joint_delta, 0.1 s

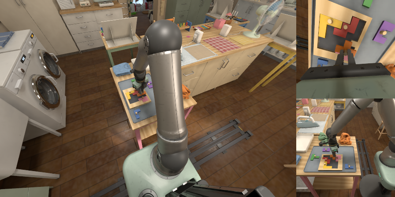R joints 10 28 5 113 -3 39 -26, 507 -50 68, 0 0 -100, 38 -92 0, 12. Torso joints 460. Camera 0 120 683, 55 -25 -80, -41 -91 0

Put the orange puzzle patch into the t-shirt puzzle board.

R500503500500500496500489
